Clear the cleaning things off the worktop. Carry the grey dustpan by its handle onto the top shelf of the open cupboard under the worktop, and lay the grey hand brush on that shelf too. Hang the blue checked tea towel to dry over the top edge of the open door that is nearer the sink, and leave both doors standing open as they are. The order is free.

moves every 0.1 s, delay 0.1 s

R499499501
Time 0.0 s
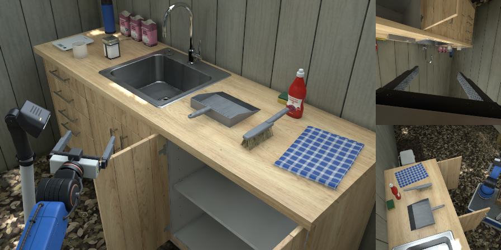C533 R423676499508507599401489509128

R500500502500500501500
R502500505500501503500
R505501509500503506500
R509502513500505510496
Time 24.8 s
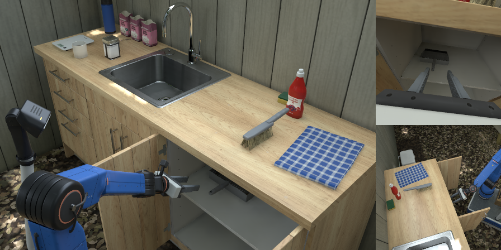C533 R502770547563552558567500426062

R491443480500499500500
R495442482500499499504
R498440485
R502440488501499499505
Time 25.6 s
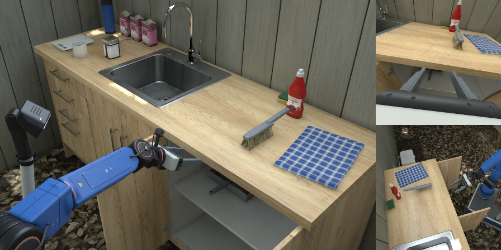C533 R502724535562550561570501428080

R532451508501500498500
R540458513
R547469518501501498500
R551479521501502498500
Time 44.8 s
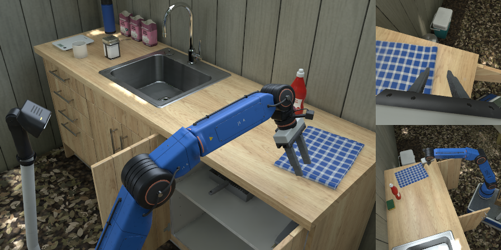C533 R601719506538590481440509421056

R515512514
R510508508
R504501504
hold
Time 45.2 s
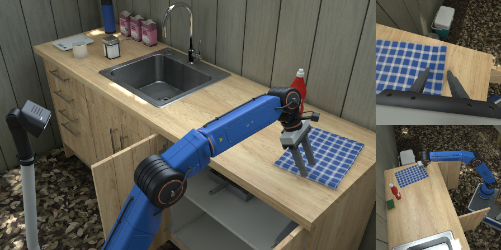C533 R605723510539590481440509421056

hold
hold
hold
hold
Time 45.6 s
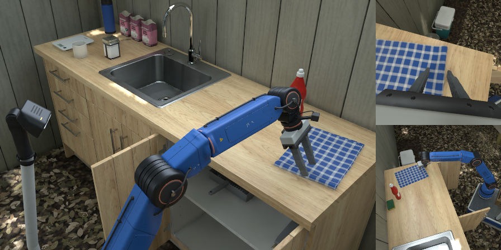C533 R605723510539590481440509421056

R499499498
hold
hold
hold
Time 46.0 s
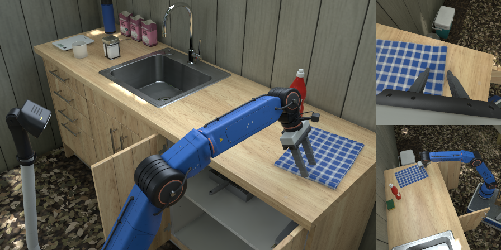C533 R605723510539590481440509421056

R497500499
R494505499501501500500
R494509499
R496510499
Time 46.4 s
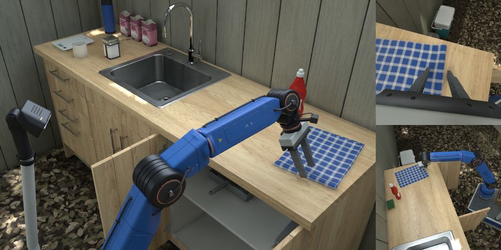C533 R604725510539590481439509421056

R498508499
R499504499
R499502500
hold
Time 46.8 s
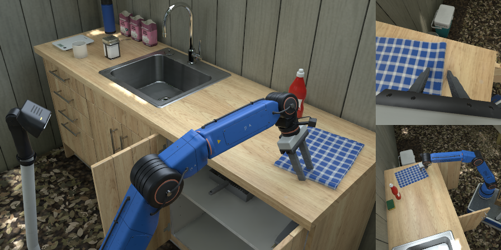C533 R604728510539590481439510421056

hold
R499501500
R499501499501500500490
hold
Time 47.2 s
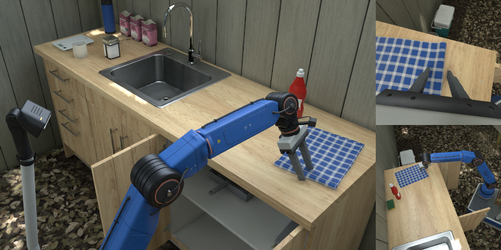C533 R604728510539590481439509421056

hold
hold
hold
R500500499
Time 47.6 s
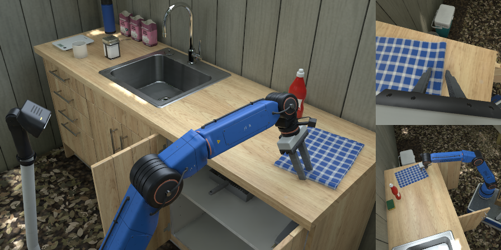C533 R604728510539590481439510421046

R500500499500500500491
hold
R500500499
R500501499
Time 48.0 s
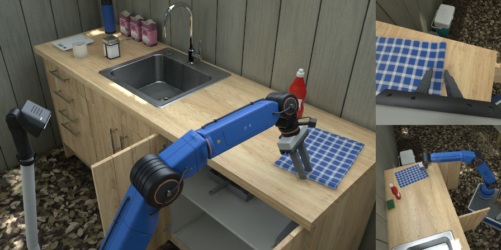C533 R604728510539590481439510421036

hold
hold
hold
hold
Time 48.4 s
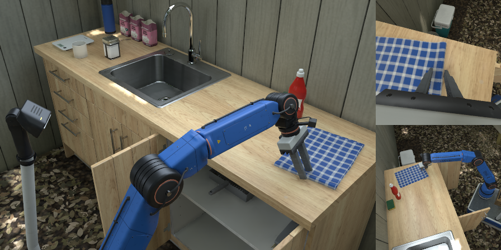C533 R604728510539590481439510421036

hold
hold
R500500499500500500490
R500501499
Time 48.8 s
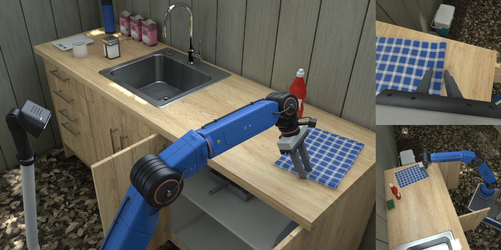C533 R604728510539590481439510421036

hold
hold
R500501499500500500490
hold
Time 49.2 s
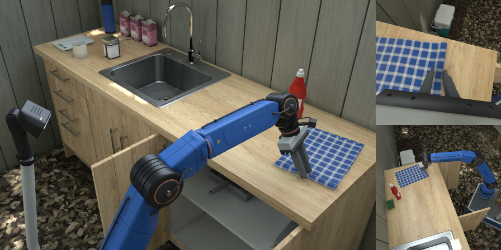C533 R604728510539590482439510421018

R500501500500500500500
hold
R500501499500500500491
R500502499
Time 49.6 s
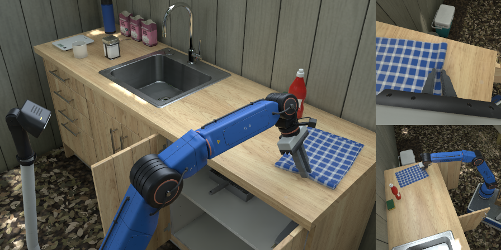C533 R604728510539590482439510421012

hold
R500501499
R500501499499500500494
R500502499499500500494
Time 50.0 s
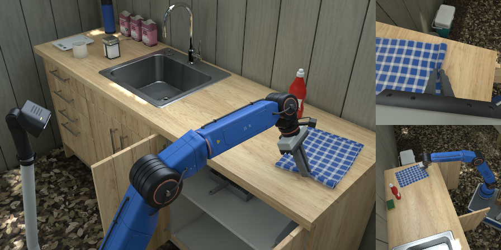C533 R604727509540590482439511421006

hold
R499502500500500501500
R499501500
hold
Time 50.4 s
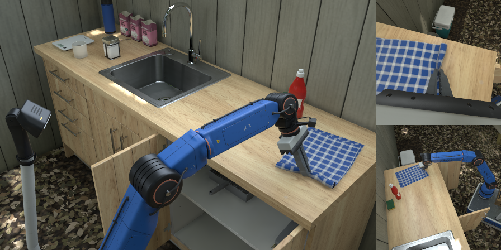C533 R604727509540590482439511421006

R500501499
hold
hold
R499501499500500501490
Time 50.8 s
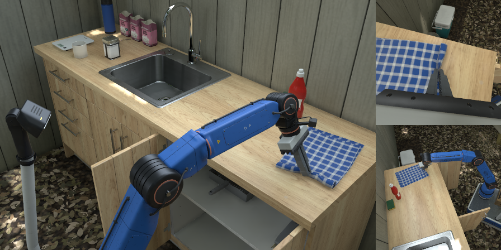C533 R604727509539590482439511421006

hold
hold
hold
hold
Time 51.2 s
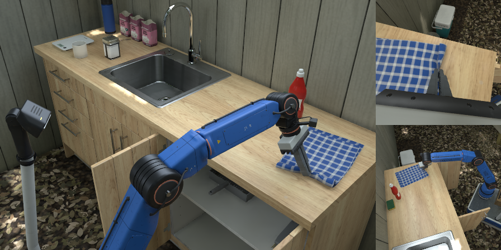C533 R604727509539590482439511421004

hold
R498496498500500500500
R496493497499500500500
R493484494
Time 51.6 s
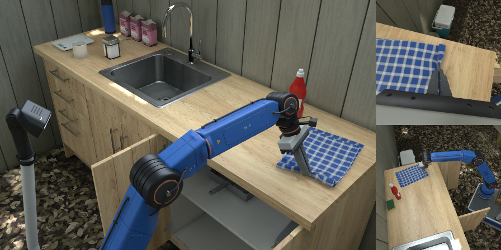C533 R604726509539590482439511421003

R490476492
R484466489500499500500
R478463487500497500500
R471464487500494500500
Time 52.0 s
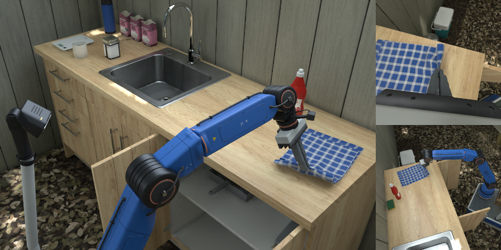C533 R598715505540590482441510420003

R464467487500492501500
R455472488500489501500
R449476488500487500500
R445479489500485500500
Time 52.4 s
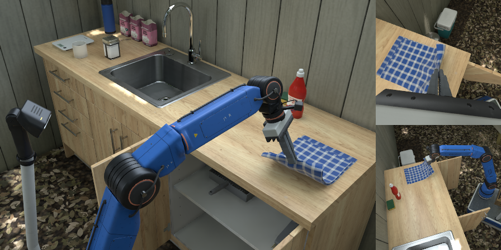C533 R582705501542590488453510413003

R445481490500484501500
R444483492500483501500
R443485494500483501500
R441488498500484501500
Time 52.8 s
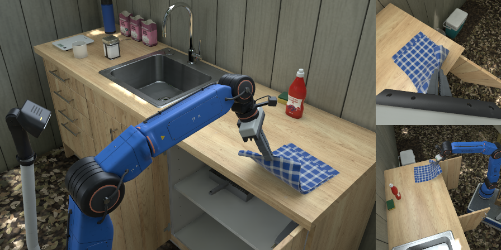C533 R560699497544590497474510404003

R441491503500484501500
R441495508500484501500
R441499512500484501500
R442502516500485501500
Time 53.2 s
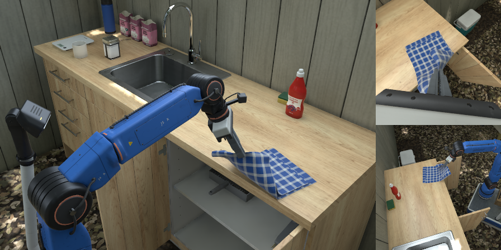C533 R540697499543590505492510401003

R442505519500485501500
R444508522500485501500
R446510524500485501500
R447512527500486501500
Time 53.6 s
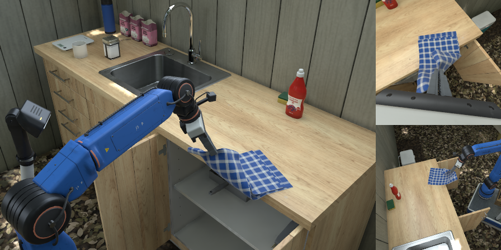C533 R515700508541590514515509402003

R448513529500486502500
R449514530500486502500
R449515530501486501500
R449515531501487501500
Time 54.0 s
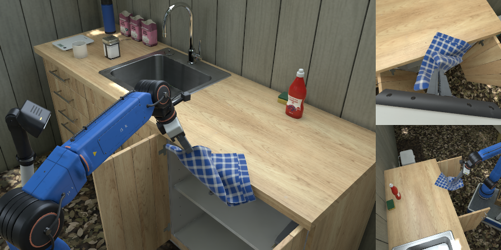C533 R497706518538590520530508405003

R449514530500487501500
R449515531500486501500
R449515530500486501500
R451514529501486501500
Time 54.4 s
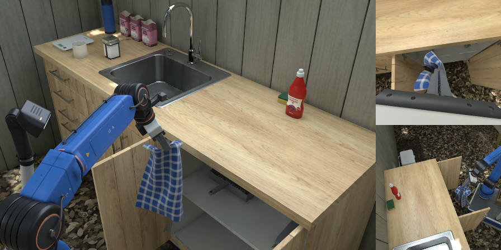C533 R475713531533590527549508413003

R454513528501487501500
R461511524500490501500
R468508519500492501500
R478505513500494501500
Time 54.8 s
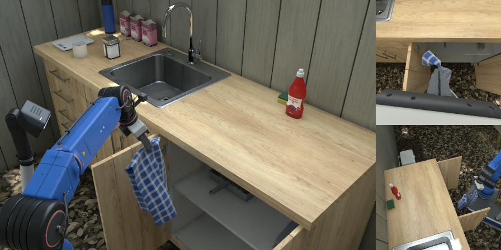C533 R459718541528591531561508421003

R486502508501496501500
R493501505
hold
hold
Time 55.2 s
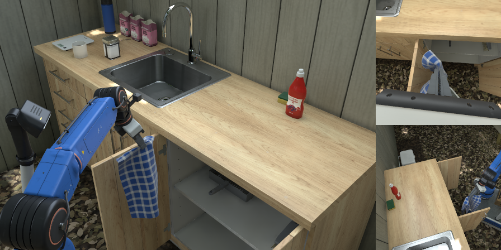C533 R456719543526591533563510423003

hold
R499498500
R499498500500499499500
R499499501
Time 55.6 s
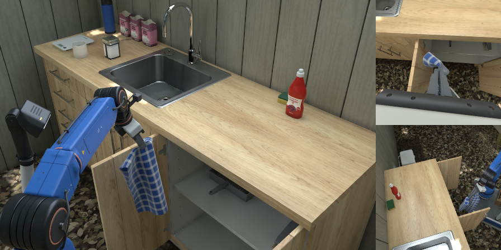C533 R456719543526591533563510423003

hold
R499499501
hold
hold
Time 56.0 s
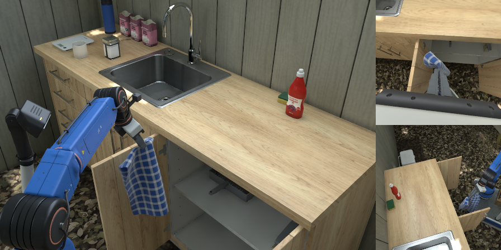C533 R456719543527590533564509424003

hold
hold
hold
hold
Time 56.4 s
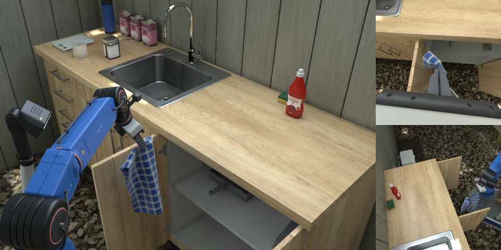C533 R456719543527590533564509424003

hold
hold
hold
hold
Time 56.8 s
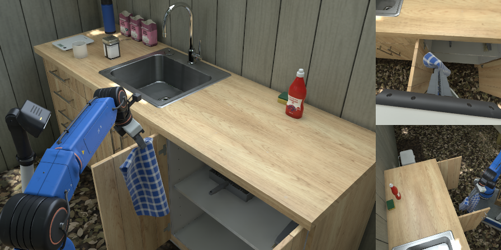C533 R456719543527590533564509424003

hold
hold
hold
hold
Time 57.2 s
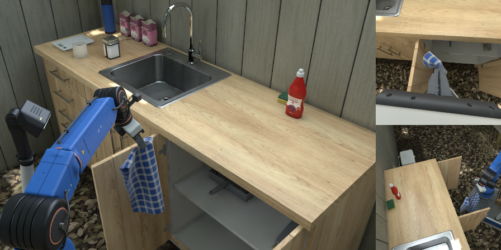C533 R456719543527590533564509424003

hold
hold
hold
hold
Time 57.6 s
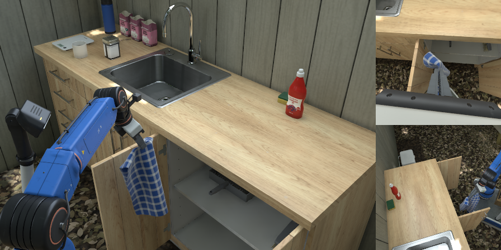C533 R456719543527590533564509424003

hold
hold
hold
hold
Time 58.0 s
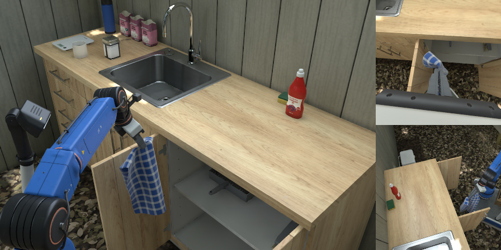C533 R456719543527590533564509424003

hold
hold
hold
hold
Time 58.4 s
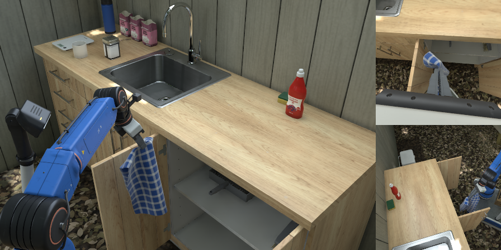C533 R456719543527590533564509424003

hold
hold
hold
hold
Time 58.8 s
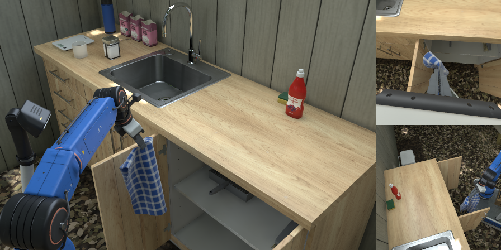C533 R456719543527590533564509424003

hold
hold
hold
hold
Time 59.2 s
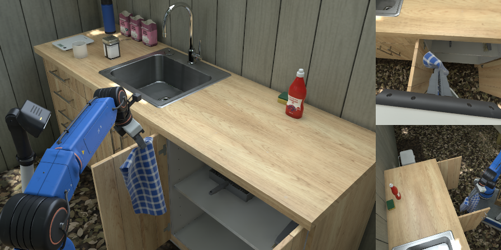C533 R456719543527590533564509424003

hold
R496498503
R493499507
R488499514
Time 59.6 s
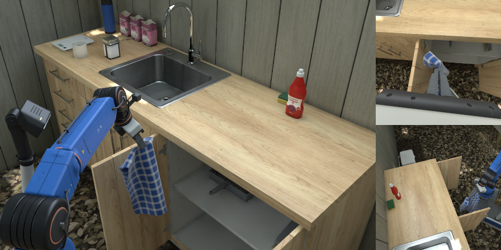C533 R455719544527590533564509423003

R483500520
R477500526
R474500530
R472501532501499501500
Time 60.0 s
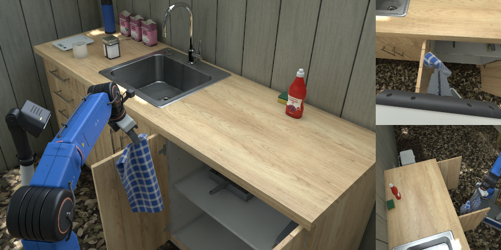C533 R447720554527590533564509423003

R472501532
R472501532502500501500
R472501532502500501500
R473500531503500501500
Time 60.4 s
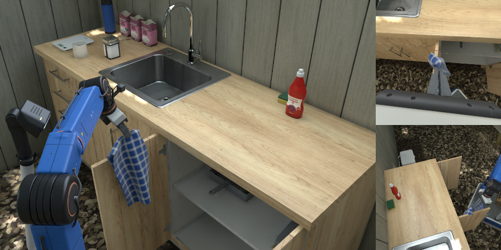C533 R436721567526590534563511423003

R473501531503500502500
R474503530503500502500
R474507530503499503500
R476512527504499503500
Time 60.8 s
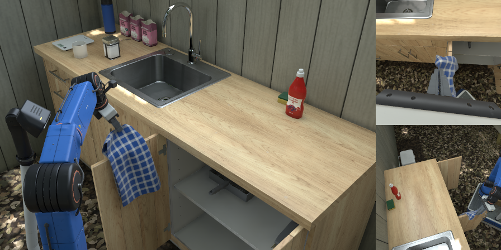C533 R426723579524590537563515424003

R478518524505499504500
R482524520505500504500
R486527516504500503500
R489530510504500503500
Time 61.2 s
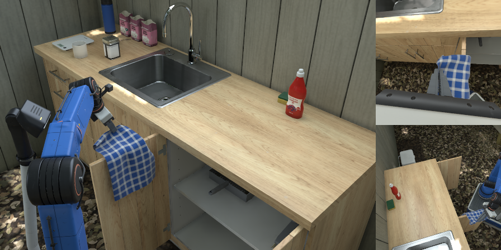C533 R419732588520589542562522424003

R493532506503499502500
R496532503502499502500
R498531501
R499529499502500501500
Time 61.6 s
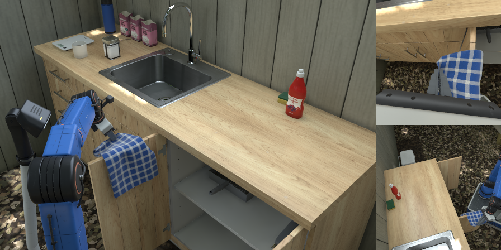C533 R417746590518588544562525425003

R500526498502500501500
R500519498
R500512498
R499505499
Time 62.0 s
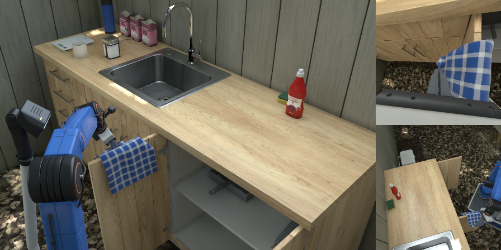C533 R418754589517587546561527426003

hold
hold
hold
hold
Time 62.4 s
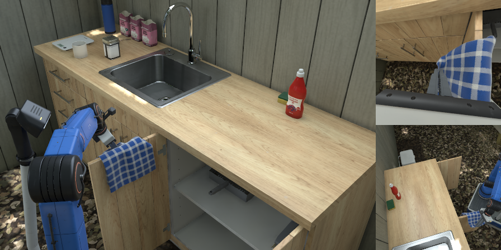C533 R418755589517587546561527426003

hold
hold
hold
hold
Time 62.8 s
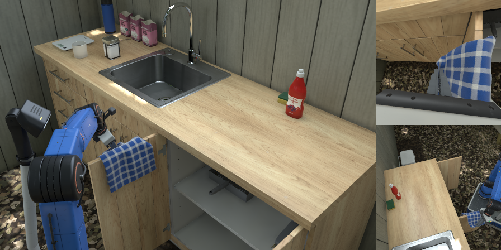C533 R418755589517587546561527426003

hold
R499498500500500500540
R499498500500500500540
R499498499500500500540
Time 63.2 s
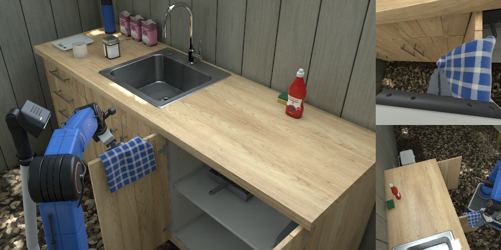C533 R418755589517587545561527426003

R499498499500500500540
R499498499500500500540
R500499500500500500511
hold
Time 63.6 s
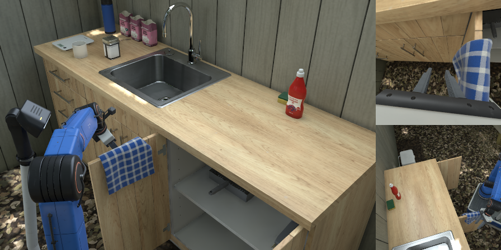C533 R418755589517588545561527426043

hold
R499496499
R498492499
R498485500
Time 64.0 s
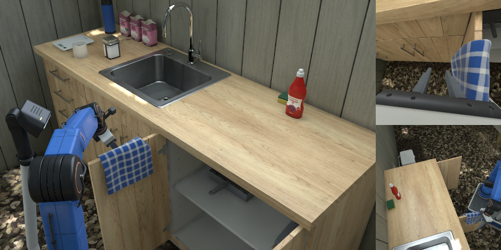C533 R418754589517588545561527426045

R499477500
R500467500500500500506
R501458498
R503450495500500500514
